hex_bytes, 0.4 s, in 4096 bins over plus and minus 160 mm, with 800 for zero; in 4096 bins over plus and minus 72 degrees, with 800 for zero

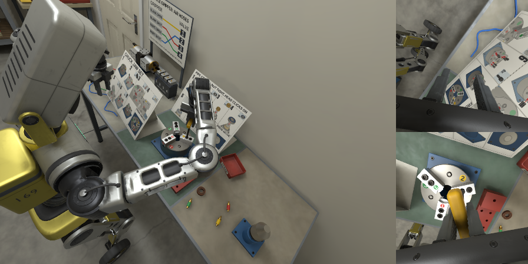R 97 598 549, 0 100 0, 95 0 -31, 17. L -324 608 687, 0 100 0, 41 0 91, 43. Base. Camera 820, 17 75 63, 98 -21 0

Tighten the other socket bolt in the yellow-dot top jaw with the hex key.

8048017FB7F27FBAB9FF28008008008008008009C3800800800
